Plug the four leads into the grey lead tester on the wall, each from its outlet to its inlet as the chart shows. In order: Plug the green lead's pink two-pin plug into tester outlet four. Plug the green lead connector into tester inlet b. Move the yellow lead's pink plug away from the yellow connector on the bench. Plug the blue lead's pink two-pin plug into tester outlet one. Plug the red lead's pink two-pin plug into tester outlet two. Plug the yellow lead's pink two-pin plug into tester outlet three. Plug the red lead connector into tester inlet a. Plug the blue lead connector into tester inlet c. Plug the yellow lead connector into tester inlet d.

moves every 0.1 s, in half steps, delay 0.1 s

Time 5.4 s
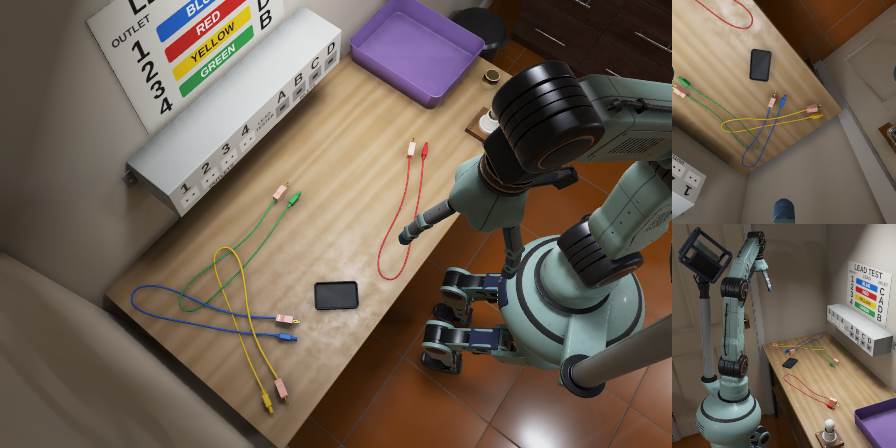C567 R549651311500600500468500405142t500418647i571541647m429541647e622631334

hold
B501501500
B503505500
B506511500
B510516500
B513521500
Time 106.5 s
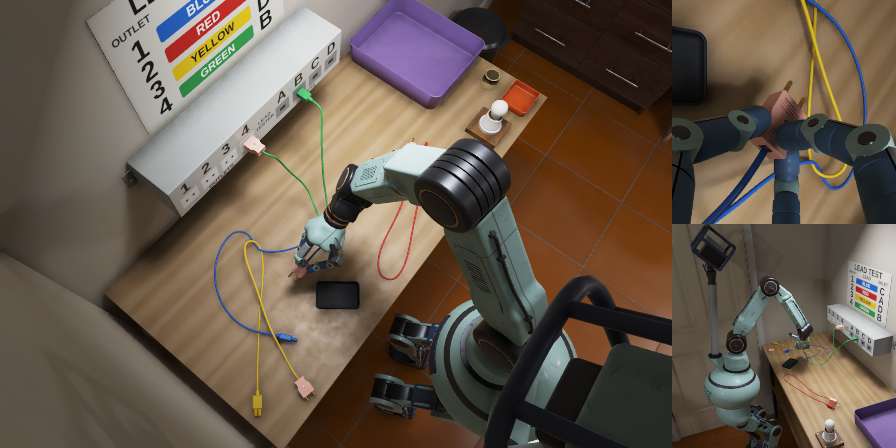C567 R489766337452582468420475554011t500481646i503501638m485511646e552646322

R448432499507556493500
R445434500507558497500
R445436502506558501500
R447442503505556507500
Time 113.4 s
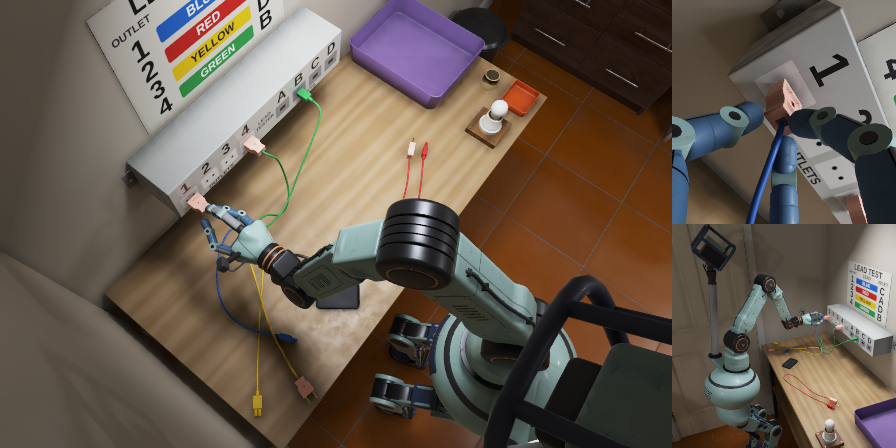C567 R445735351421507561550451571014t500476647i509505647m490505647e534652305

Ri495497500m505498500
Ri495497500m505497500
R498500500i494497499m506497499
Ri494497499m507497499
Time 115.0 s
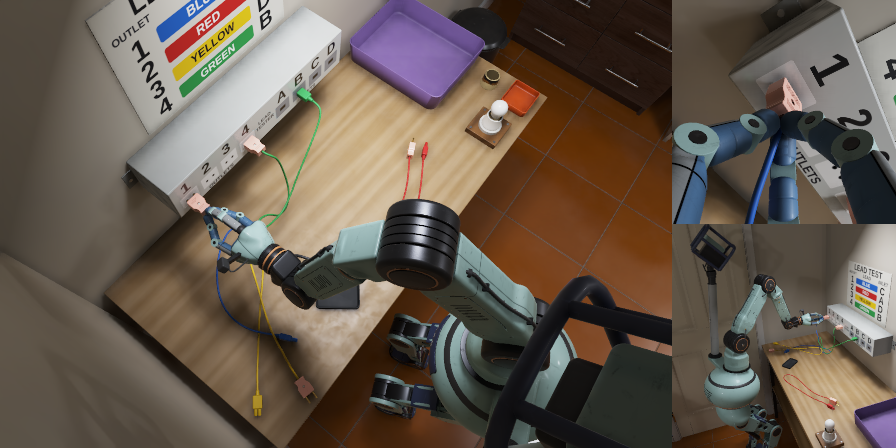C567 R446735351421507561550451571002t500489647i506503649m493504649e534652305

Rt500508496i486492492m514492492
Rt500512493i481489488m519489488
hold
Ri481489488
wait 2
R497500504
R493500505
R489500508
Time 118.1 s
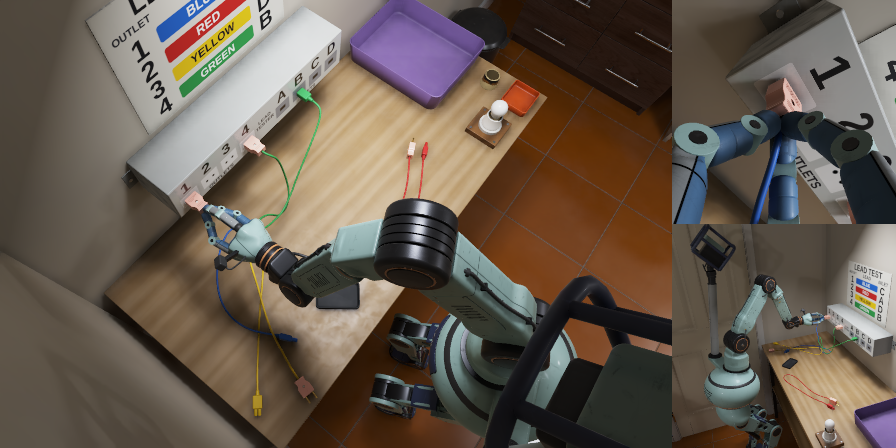C567 R444735352421507561550451571000t500489647i506503648m495502648e534653305

hold
R498500502
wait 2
R495502503t500509495i485492490m513493491
R491502507t500503498i496498496m503499496
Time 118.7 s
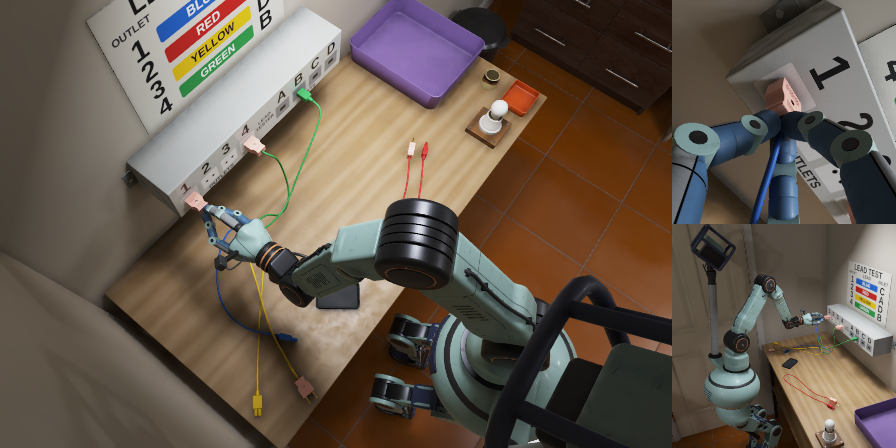C567 R444734352421507561550451571000t500489647i506503648m495502648e534653305

R491500507t500497500i506504498m494504498
Rt500495500i508505499m492505499
Rt500494501i509505499m491504499
Ri505503500
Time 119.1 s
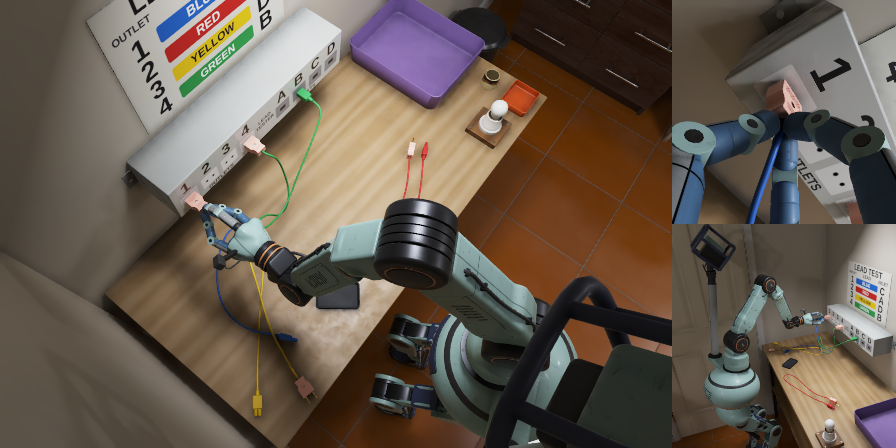C567 R443734352421507561550451571010t500486646i512507646m490506645e533653305

Rm494503501
Rm498501501
Rt500497502m501500501
Rt500491502i504502501m497502501
R509500493t500483501i509505500m492505500
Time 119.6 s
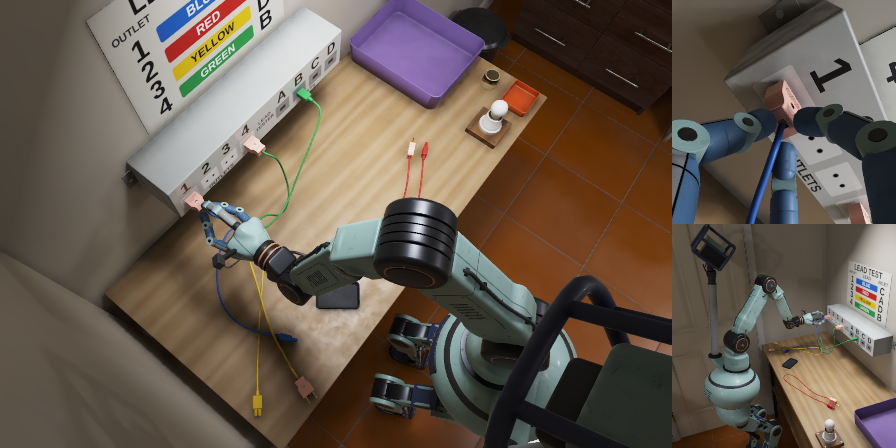C567 R443734353421507561550451571016t500485646i514508646m485509647e534653306

R520496485
R532480474499500496500t500495500i506504500
R539464469495500493500t500502500m498501500
R546460476491504493500
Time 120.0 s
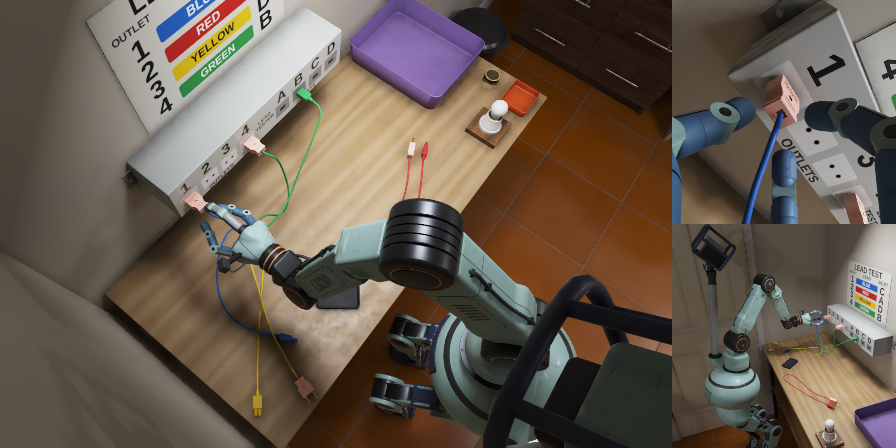C567 R450730348421510560549451572038t500472647i522513646m477513646e540647302

R546466488487510492500
R561482513483516492500
R583502540479524491500
R596518560479530489500
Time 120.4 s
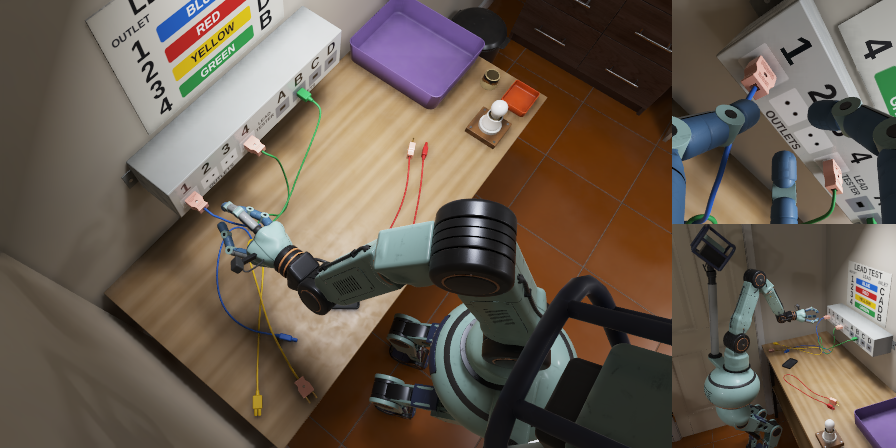C567 R464727351429523567554456572037t500473647i522513646m477513646e554639300

R597526569479530489500
R595532570481530491500
R595536572481530491500
R594540574483530492500
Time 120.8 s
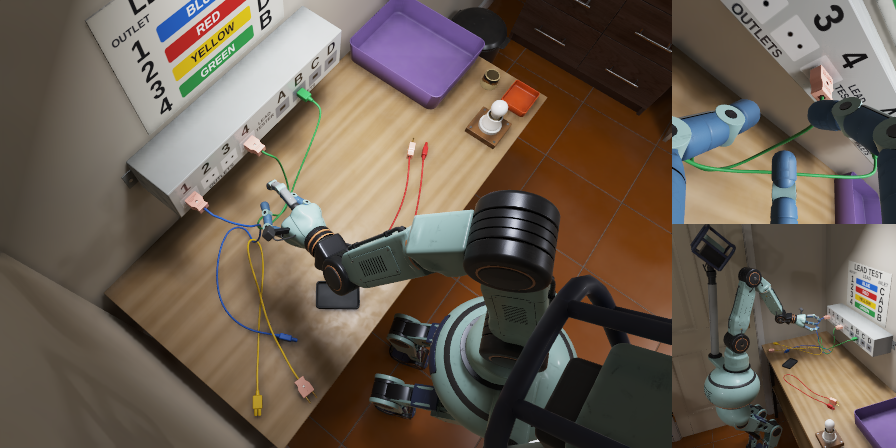C567 R485734366447538576566462565036t500473647i522513646m477513646e561636301

R593542572485528490500
R593548572485528490500
R591550570485528492500
R593552570487528492500
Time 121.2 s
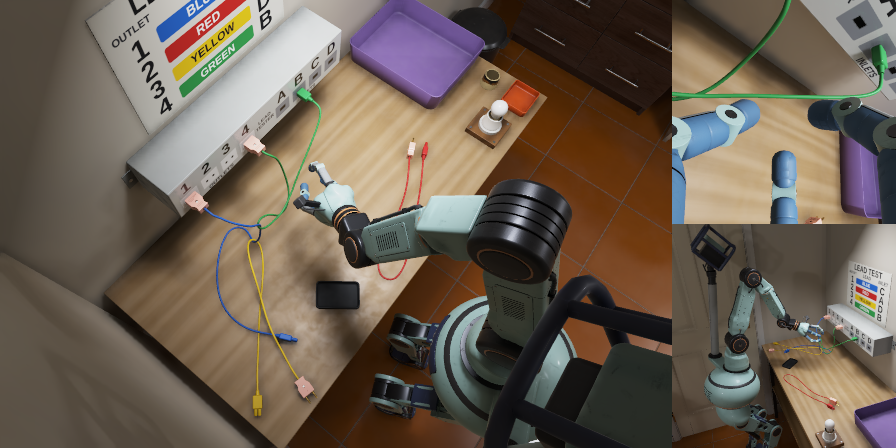C567 R506744382466549580576464555036t500473647i522513646m477513646e561637306

R591554568487526492500
R590556565487526492500
R592558564489526492500
R592558562491524493500
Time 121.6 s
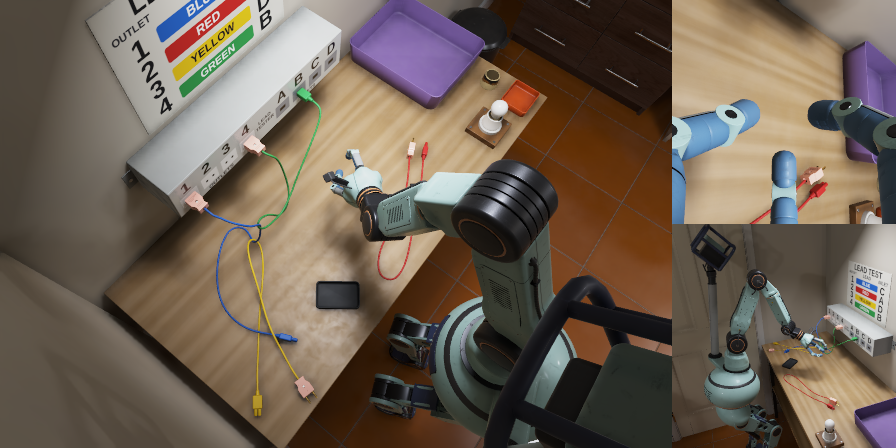C567 R526756396484558580583465543036t500473647i522513646m477513646e558641317

R592558562491522495500
R592558560489522494500
R594560560489522494500
R593558558491520495500
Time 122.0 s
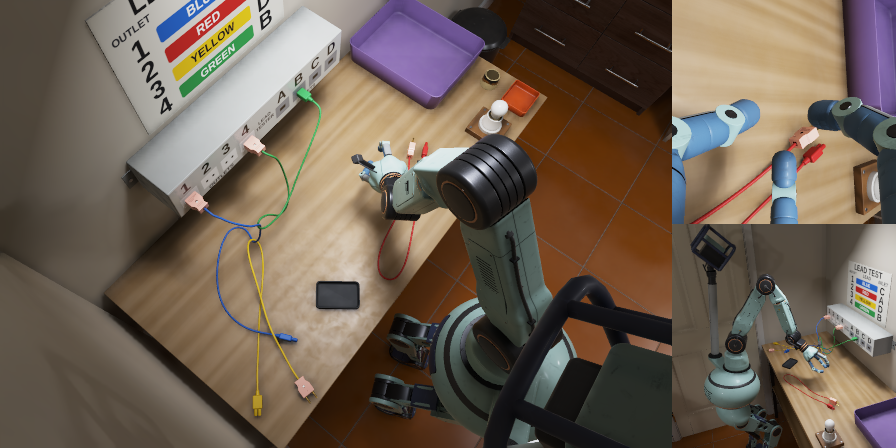C567 R544768408497564577587464533036t500473647i522513646m477513646e557647331

R591558556492518497500
R578550548494516497500
R563540537494514499500
R547528527496510499500
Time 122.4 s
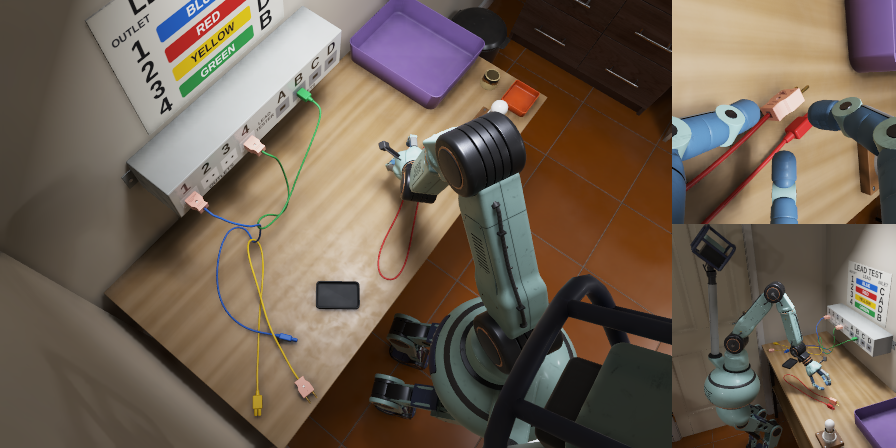C567 R563780419508568572590464524036t500473647i522513646m477513646e561655345

R532518519498506498500
R515510508
R504504503500502500500
R500500500
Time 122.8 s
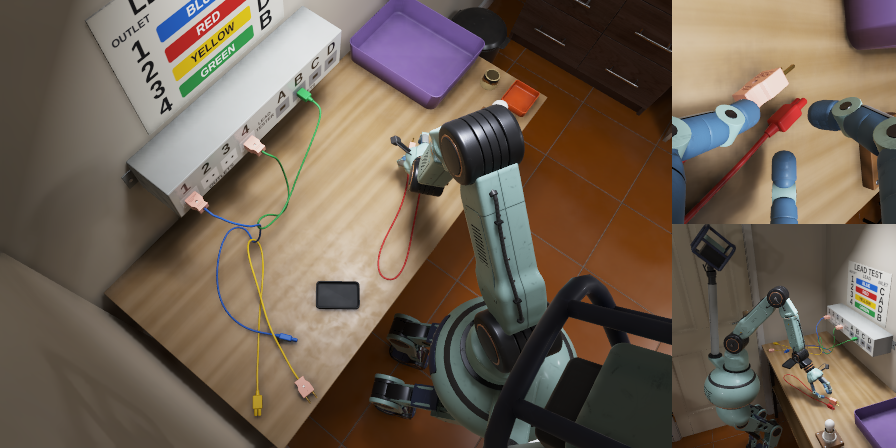C567 R569783423512570571591464521036t500473647i522513646m477513646e562658349

hold
hold
R503500508
R507502519500502500500
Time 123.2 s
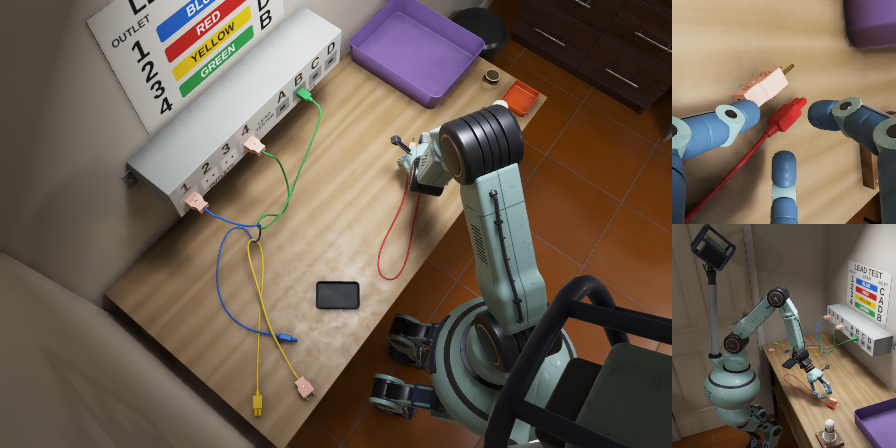C567 R569783424512570571591464520036t500473647i522513646m477513646e562658349

R512504530500506500500
R515504538502506500500
R511506534502504500500
R507510521
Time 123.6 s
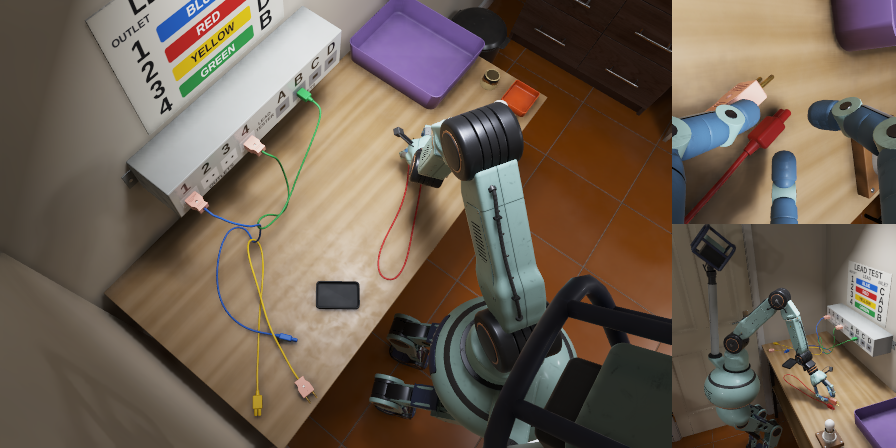C567 R572784430514569571592464517036t500473647i522513646m477513646e563660352

R503512510500502500500
R501512504
R495508503
R487504504
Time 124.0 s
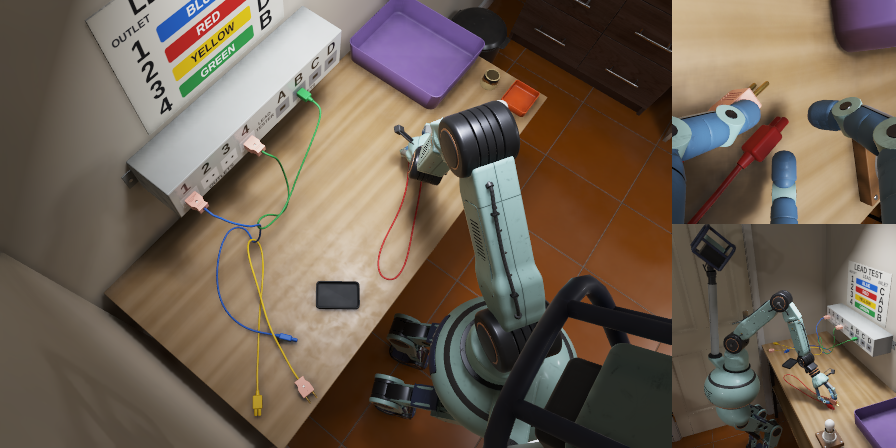C567 R572787432515569571592464516036t500475646i522513646m477513646e563662354

R479502505
R473500506
R471492506t500497501
R473484504t500497500
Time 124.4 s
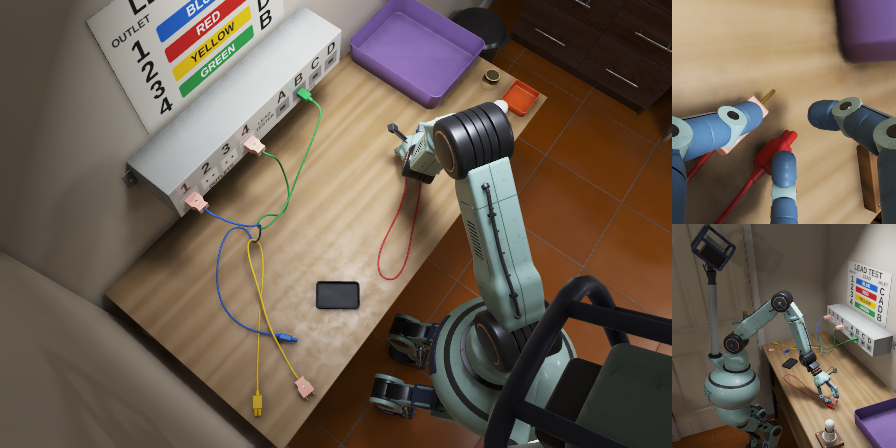C567 R566786433515569571592464516036t500474647i522513646m477513646e560663353

R476482497502500500500t500499500
R482490485504500499500
R486500474506500499500
R484504467508500499500
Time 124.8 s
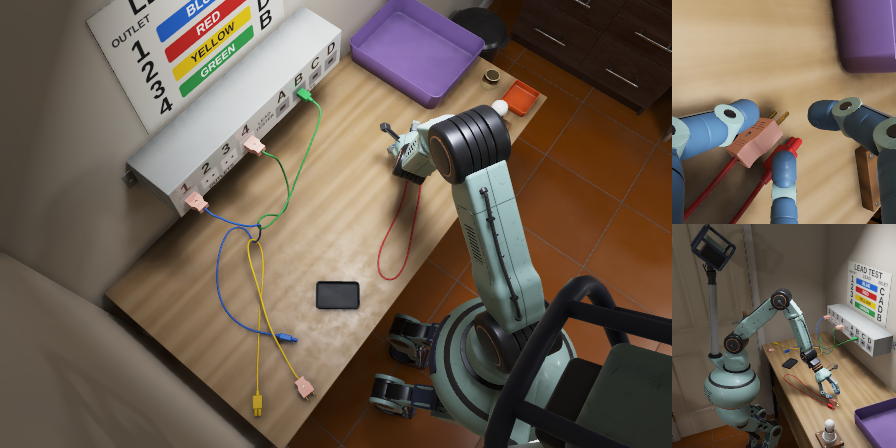C567 R562784429515567573592463515037t500473647i522513646m477513646e558661351

R485504464510500497500
R485504464510500497500
R486506468508500497500
R488506472506500499500
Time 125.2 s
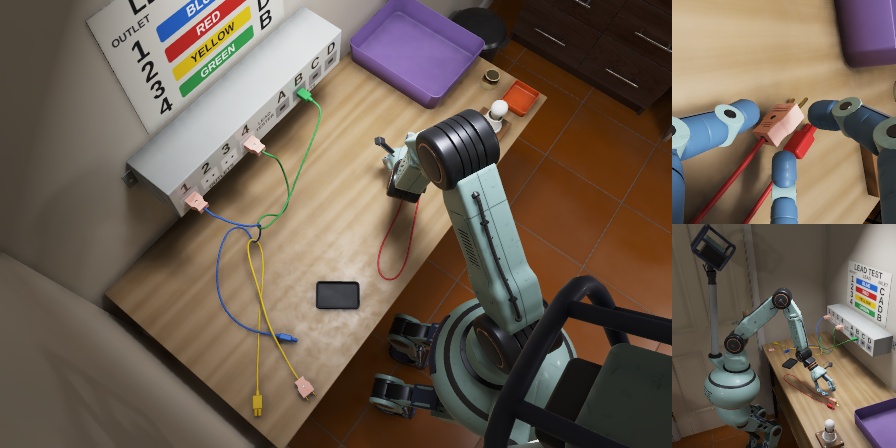C567 R559784423516561577591460512037t500473647i522513646m477513646e553663349

R491504477506500499500
R492502483
R495502491502500498500
hold
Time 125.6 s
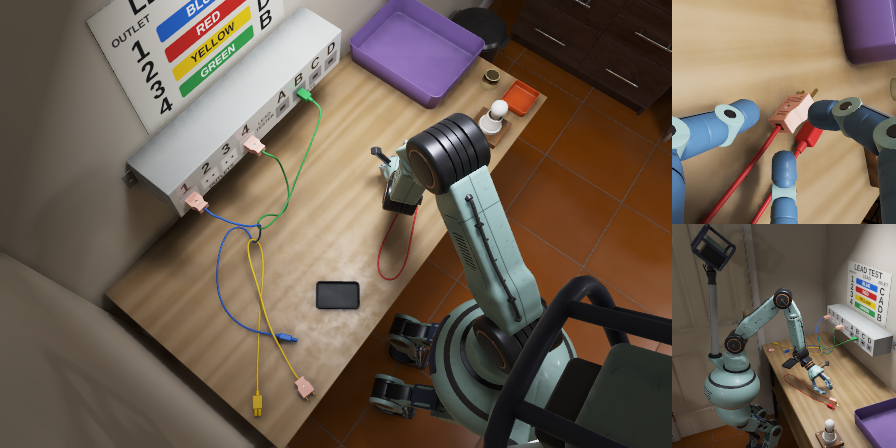C567 R558785419517559579591459511037t500473647i522513646m477513646e550664348

hold
hold
R511500508498500502500
R520500515496502501500
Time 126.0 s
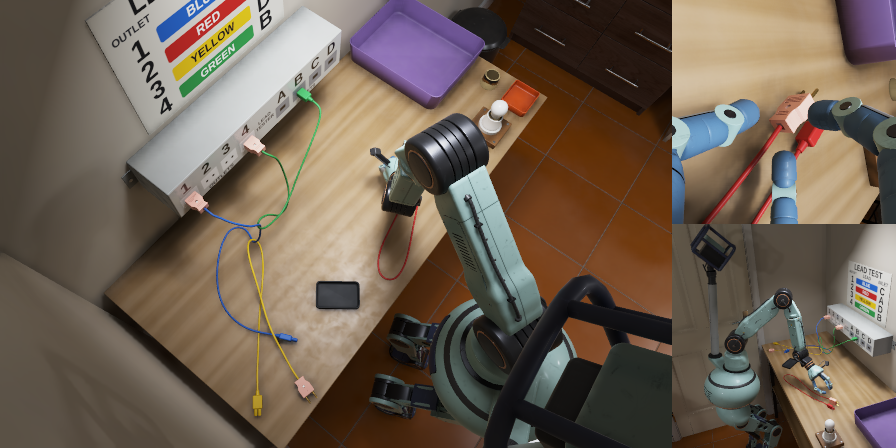C567 R558785420516559579591460511037t500473647i522513646m477513646e551663348

R529498524492502503500
R534498529490502503500
R538496530492502503500
R538496530492502503500
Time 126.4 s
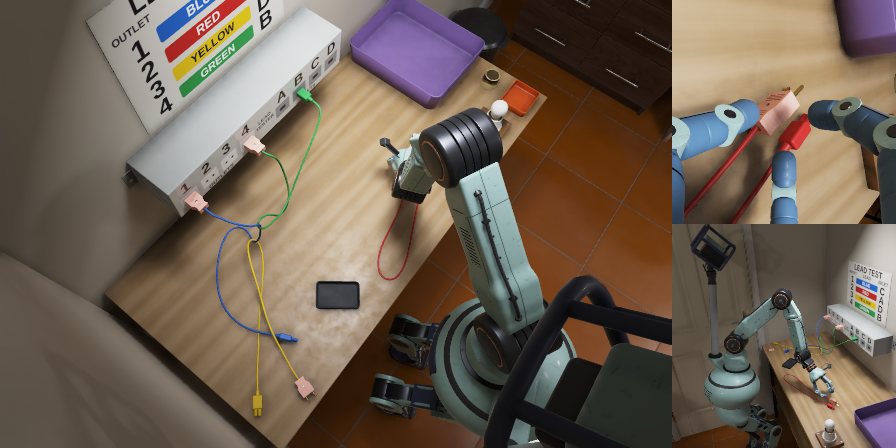C567 R567785426517565574592462512037t500473647i522513646m477513646e557662350

R536498529490500503500
R532500529492500503500
R523504522494502501500
R512510514
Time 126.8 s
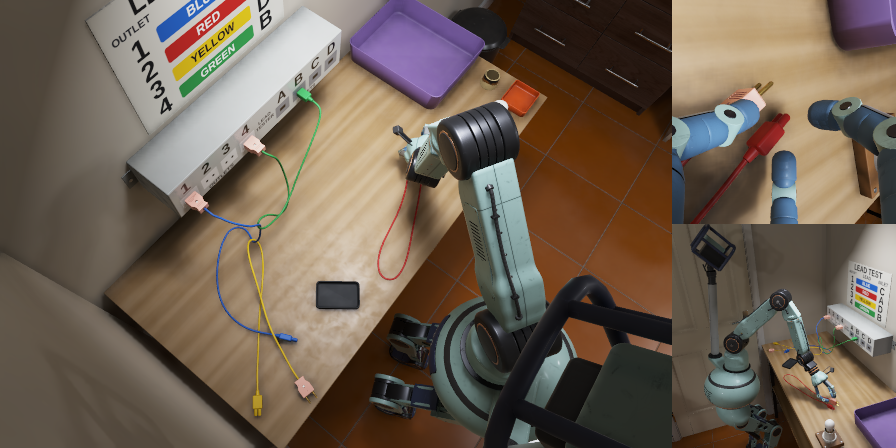C567 R572785431516569570592464514037t500473647i522513646m477513646e563661353

R505514507
R499512504
R495508503
R492508503
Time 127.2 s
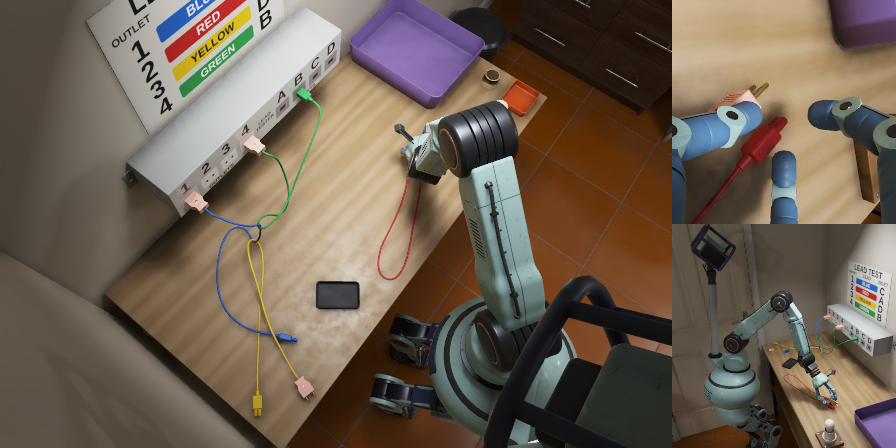C567 R572787432516569570592464514035t500476646i522513646m477513646e563663355

R487508504
R483508504t500495502
R479508505
R477506505t500491503
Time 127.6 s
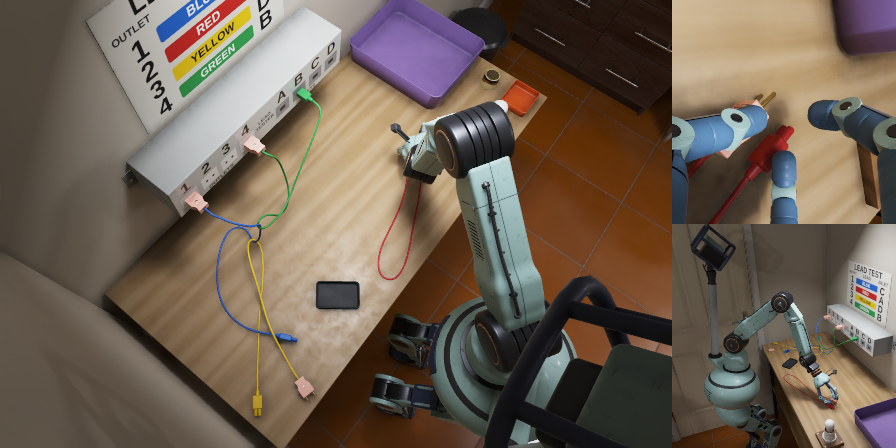C567 R569787433516569570592464514033t500479644i522513646m477513646e561664355

R477498505t500490504
R478490501t500490503
R479486491502500498500t500496501
R479488479506500499500t500502499
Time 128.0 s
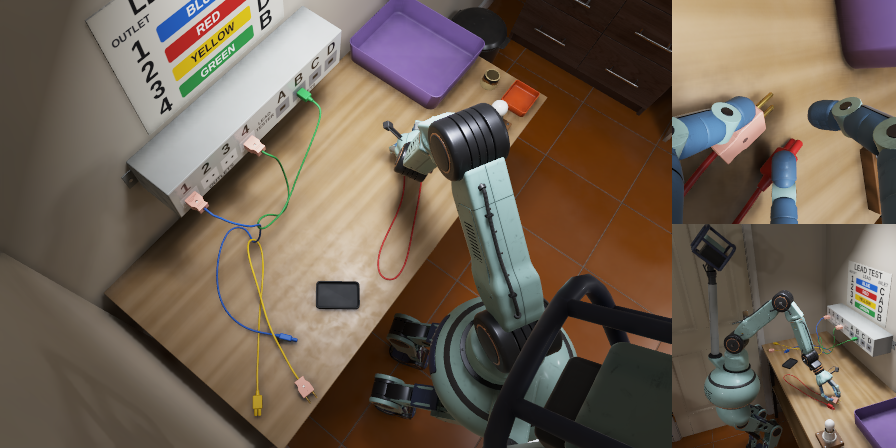C567 R564785433517568571592464513039t500469648i522513646m477513646e559663353

R479494465510500497500t500504499
R480500455512500498500t500504499
R480504455512500498500
R483504461510500497500
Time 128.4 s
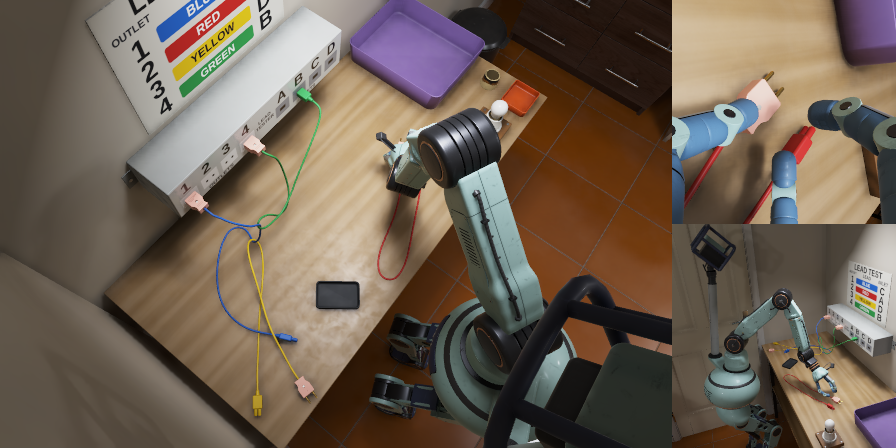C567 R560785425517562576592462510037t500473647i522513646m477513646e553663349

R488504470507500497500
R491502478504500499500
R496502487502500498500
hold
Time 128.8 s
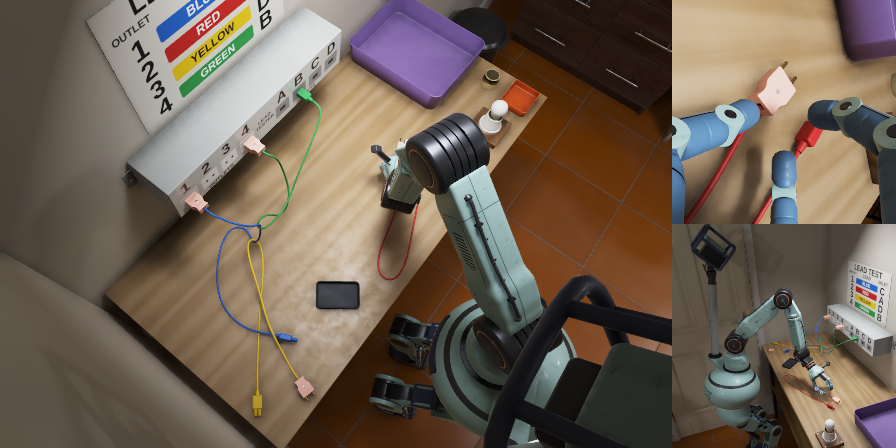C567 R558785420518559579591460509037t500473647i522513646m477513646e550664348

R500500500
hold
R500500502502500500500
R500508512504498499500
R501518522508496499500
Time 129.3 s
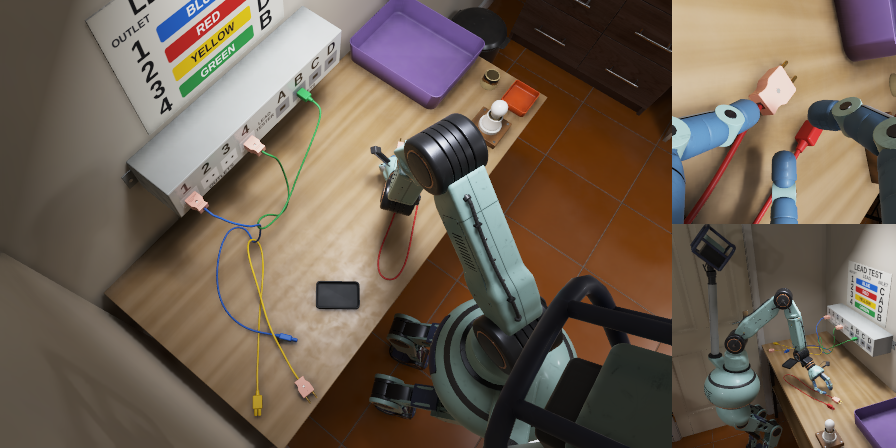C567 R558786421518558579591459509037t500473647i522513646m477513646e550665349

R504526531510496499500
R505528535508496497500
R505526533
R505522525502498500500
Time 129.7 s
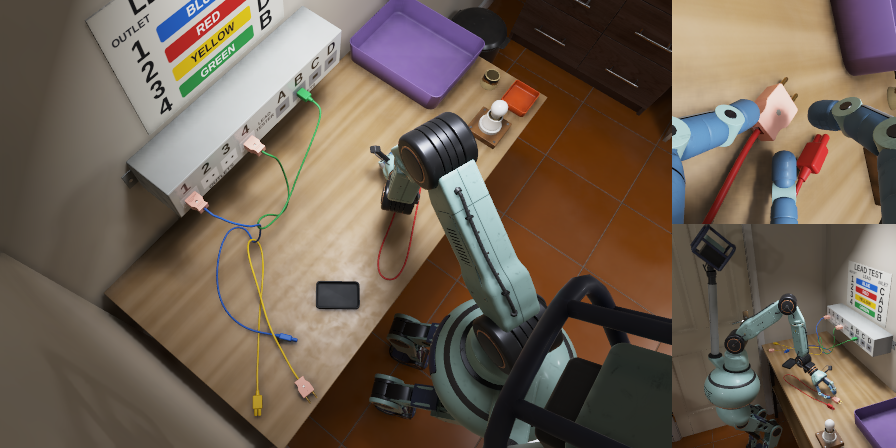C567 R559792428517553583590458509037t500473647i522513646m477513646e549673355

R504514515
R501508508
R501504504
hold
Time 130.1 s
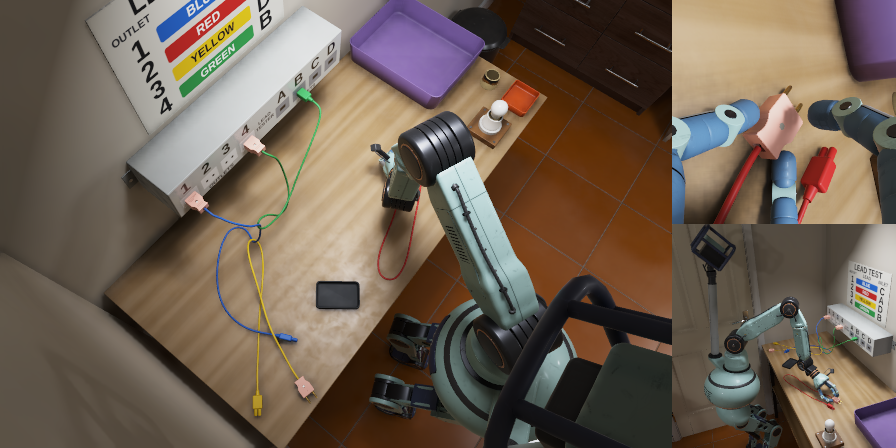C567 R559794430516553583590458509037t500473647i522513646m477513646e550675357

R500500500
Rt500506500i495497500m505497500
Rt500512500i490494500m510494500
R500502500t500512500i490494500m510494500
Rt500503499i497498499m504498499
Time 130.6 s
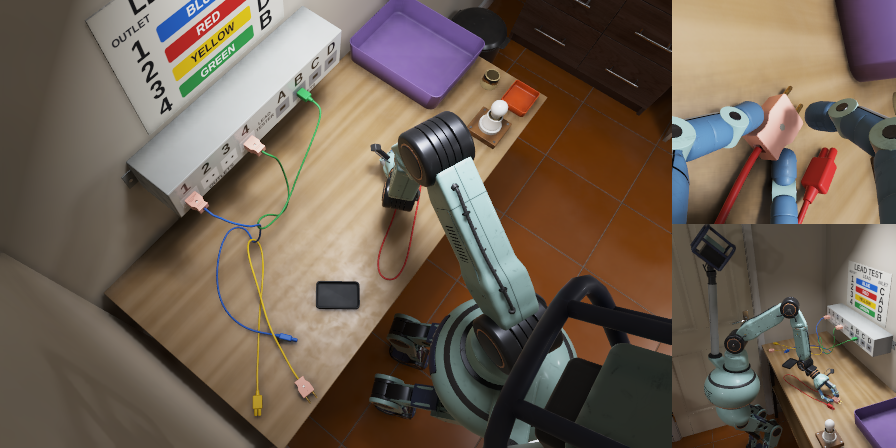C567 R559794430516553583590458509023t500481648i515509647m482511648e550676358

Rt500506495i493496495m510493493
Rt500511492i488493491m516487488
Rt500514493i487492491m517487489
Rt500515494i490494494m514486491
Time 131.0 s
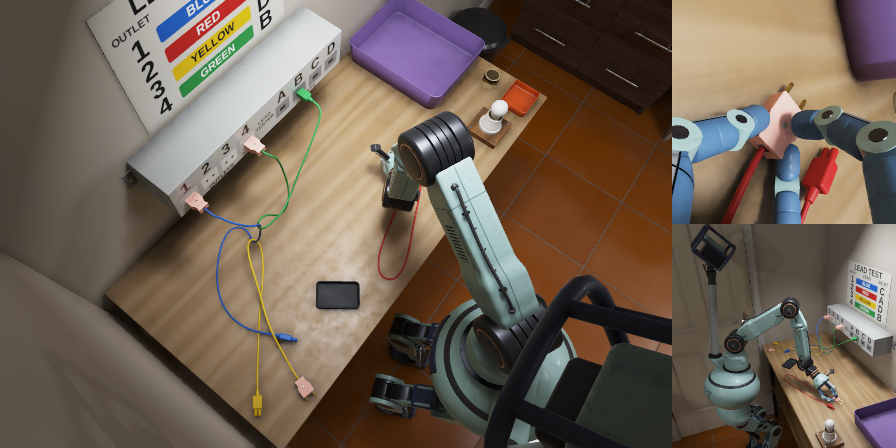C567 R559794430516553583590458509012t500481645i505503639m487513645e549676358

Ri496497498m512484491
R500502500i498499500m511483491
Rm512482491
hold
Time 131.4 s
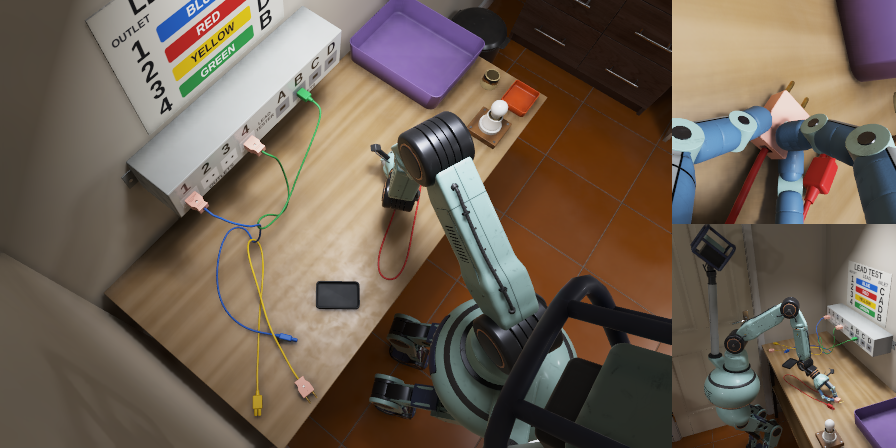C567 R559794430516553583590458509010t500482646i502501639m487513645e549676358

Rm512481490
hold
Rm511480490
hold
